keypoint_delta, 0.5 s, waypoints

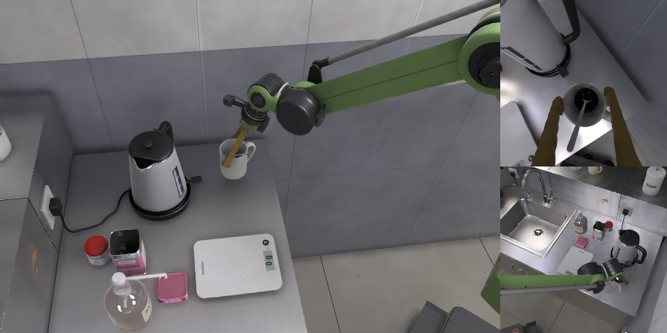R -36 1012 932, -36 93 9, 23 0 97, 84. Camera 1145, 1 76 65, 100 -2 0

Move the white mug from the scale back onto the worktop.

R500546523503500507497500489
